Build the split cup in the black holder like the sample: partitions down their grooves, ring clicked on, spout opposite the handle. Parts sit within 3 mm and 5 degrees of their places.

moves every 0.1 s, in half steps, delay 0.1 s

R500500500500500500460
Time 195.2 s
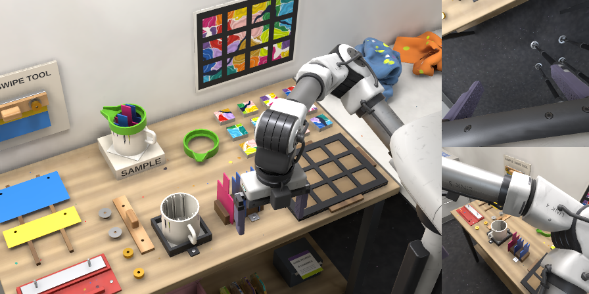C543 R525736455501600500594499534110e565702531

R497500516500500500460
R494500540500498500460
R489500567
R486500589500496500460
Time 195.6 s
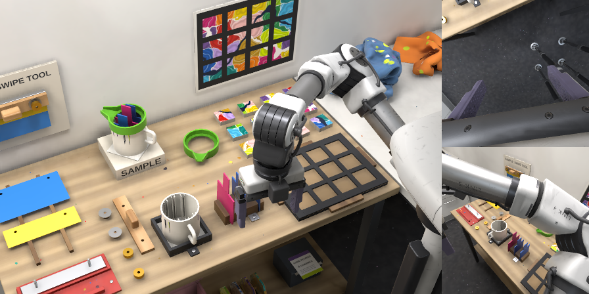C543 R524736460501600500594500535093e567704533

R484500600500494500460
R483500605500494500460e561502537
R482500603503494500460e559496530
R483500602503496500460e558492524
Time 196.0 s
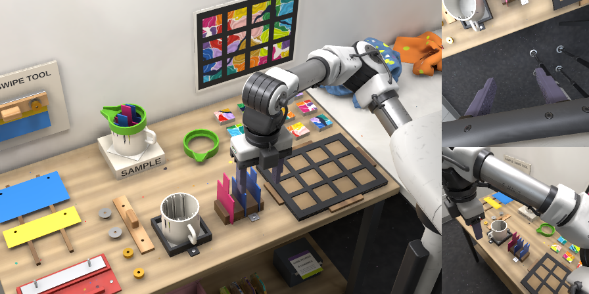C543 R520736485500600500592500539050e580708544

R483502602500494500465e554494520
R483504605502494501500e544506520
R483514602502494501500e537514519
R483524599500494500500e539500513
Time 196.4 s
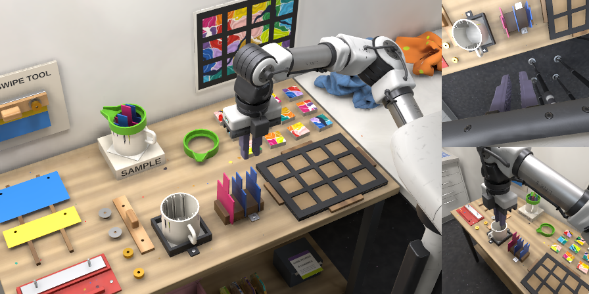C543 R517737507500600500590500543015e590709548

R485540590500494500500e534508513
R488560577503496500500
R490582555502496501500
R495596530502496501500
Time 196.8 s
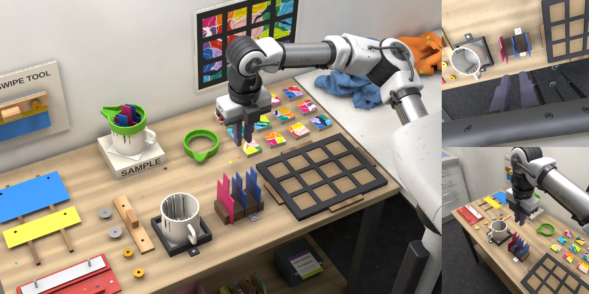C543 R514750524500600500589500546015e595714552

R498598511
R499592502
R500574500500500500500
R500552500
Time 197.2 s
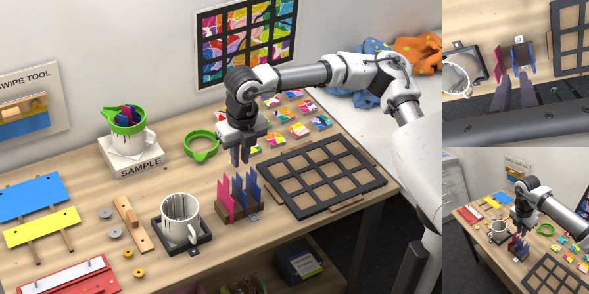C543 R514768526500600500588500547015e597722554

R500528500
hold
hold
hold
hold
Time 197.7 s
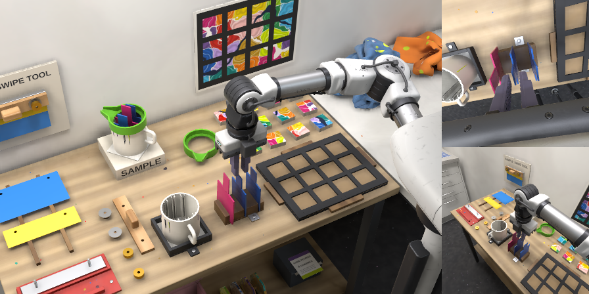C543 R514773526500600500588500547015e597726555

R501516496
R502532494
R501536496
R500530500
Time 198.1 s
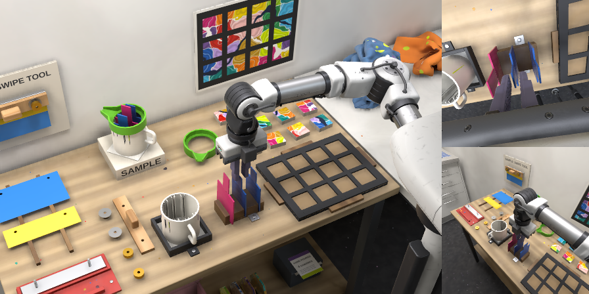C543 R514778525500600500588500547015e597728555

R500518500
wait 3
R500500500500500500495
hold
R500500500500500500495
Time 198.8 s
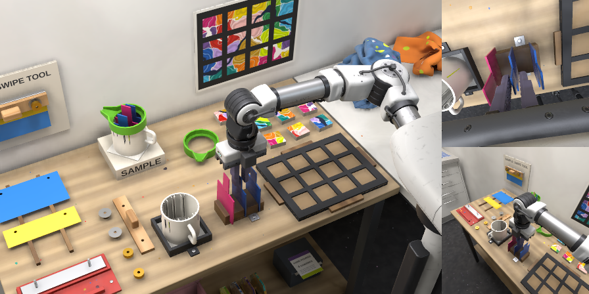C543 R514781525500600500588500547015e597729555

hold
R500500500500500500497
hold
R500500500500500500497
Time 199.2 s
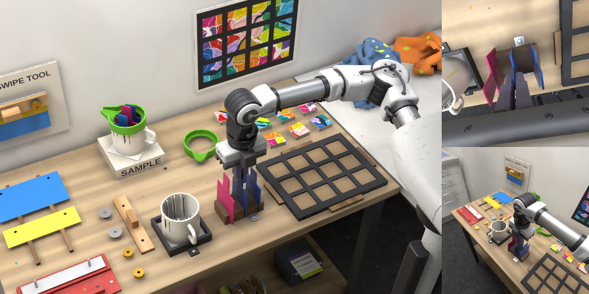C543 R514781525500600500588500547004e597729555

hold
R500488500
R500468500
R500442500
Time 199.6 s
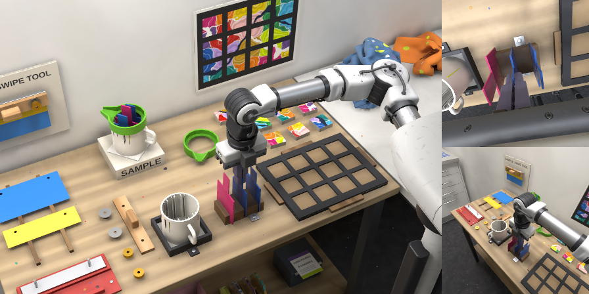C543 R514779525500600500588500547002e597728555

R500416500500500500504
R500400500
R501394498
R495396496
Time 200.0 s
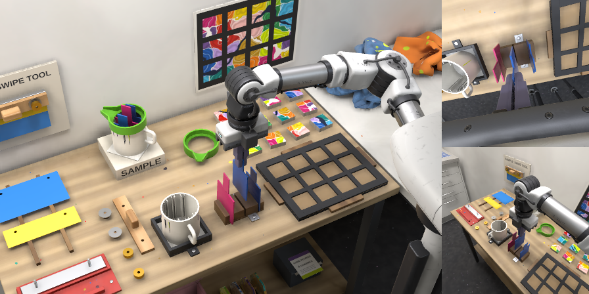C543 R514760525500600500588500547002e596718553

R485400492
R462426480
R432466462
R410494451
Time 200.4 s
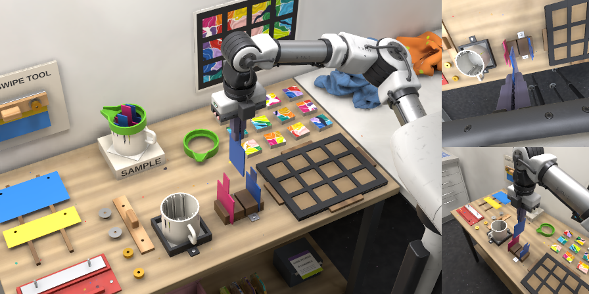C543 R508741522500600500588500547002e586709547

R403502450
R406508450
R407514448
R413528453
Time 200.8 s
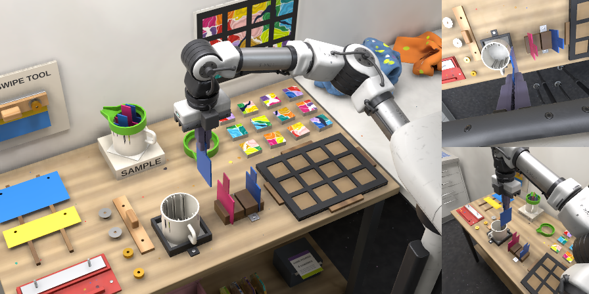C543 R490742512501600500588499547002e571709539

R427548462
R450554475
R476548487
R493530496
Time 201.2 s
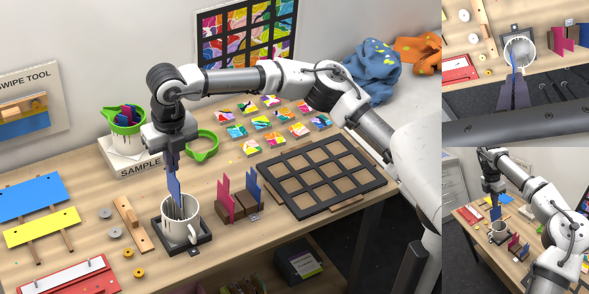C543 R474750504500600500588500547002e557713529

R499514502500502500500
hold
R500500500
hold
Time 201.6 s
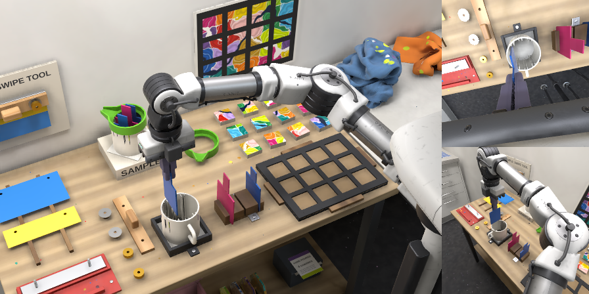C543 R473754503500600500589500547002e557715530

R500504500
R500514503
R500522503
R500524503502498501500
R500528500
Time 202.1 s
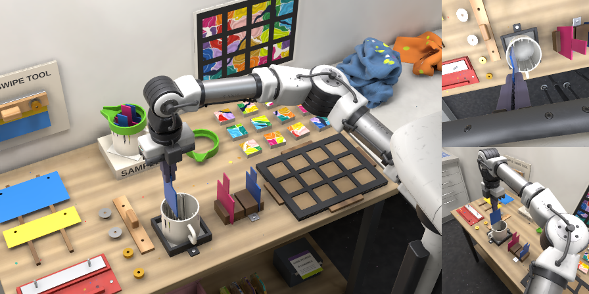C543 R473757504500600500589500547002e557716530

R500538500
R500548500
R500556500
R498560499
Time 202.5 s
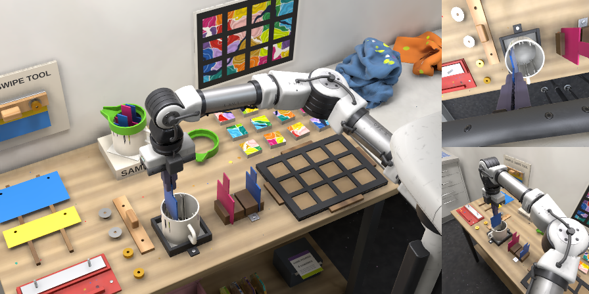C543 R473766504500600501588500547002e557721533

R500560500
R500550500
R500532500
R500516500
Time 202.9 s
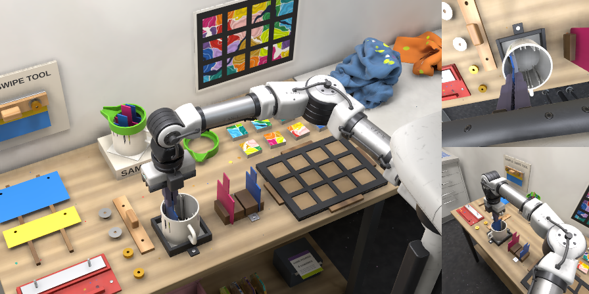C543 R473777504500600501588500547002e557725534

R500506500
hold
hold
R500500500500500500513
hold
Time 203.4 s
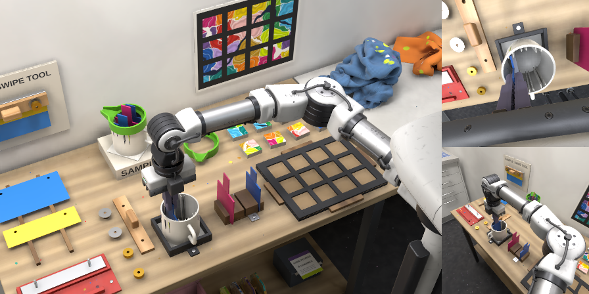C543 R473779504500600501588500547002e557726534

hold
hold
hold
hold
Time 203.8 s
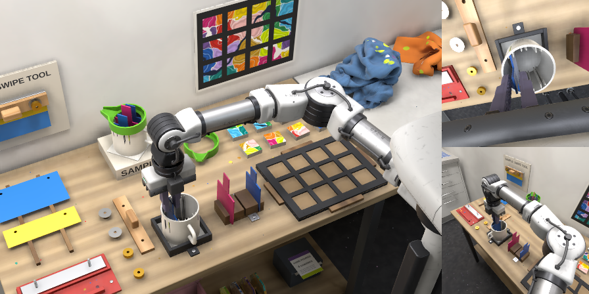C543 R473779504500600501588500547015e557726534

R500486500
R500464500
R502436501
R503414500
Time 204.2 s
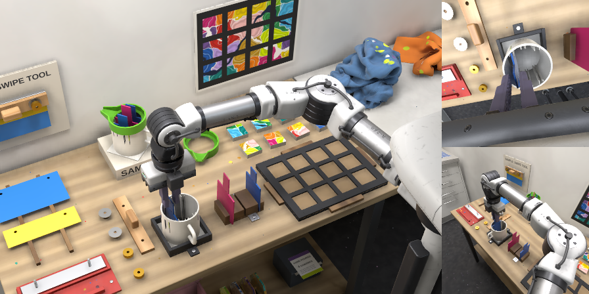C543 R473772504500600501588500547015e557723533

R521420510
R554452529
R578480544
R588494548
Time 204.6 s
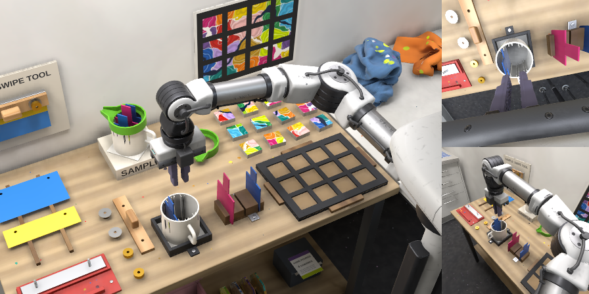C543 R481760508499600501588500547015e562717536

R591500548498500499500
R591500548
R591502550
R591502550
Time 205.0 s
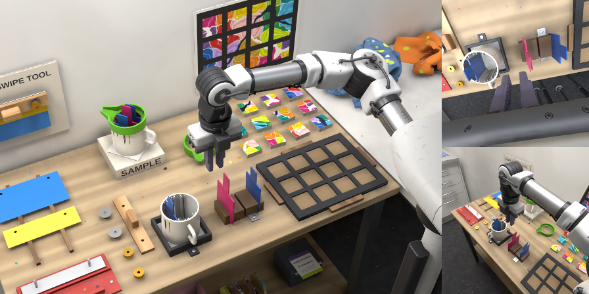C543 R504760519499600501588500547015e586717549

R591502548498500499500e591516532
R590506546
R569530536
R534566519
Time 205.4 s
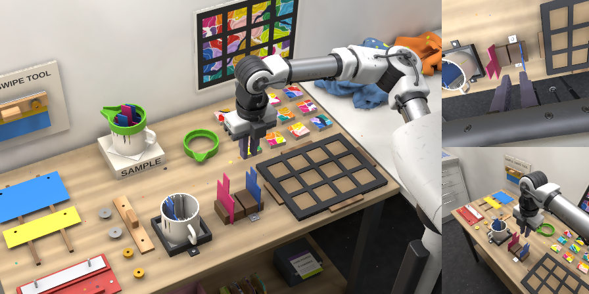C543 R522763529499600500588501547015e606721555

R509578505
R500566500
R500548500
R500538500
